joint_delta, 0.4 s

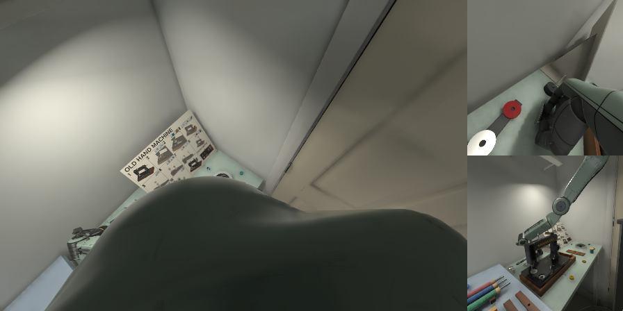R joints -64 33 29 -35 -82 126, 411 399 -1, 2 -2 -100, 64 -77 3, 7, tips 22 37 128, 24 73 130, 8 52 87, -14 49 77. Torso joints 821. Base. Camera 90 -23 982, 43 -17 -88, -36 -93 0

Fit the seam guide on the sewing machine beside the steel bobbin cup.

R501455632513426463493t501507498i501493497m500500493r500501495 B500500500
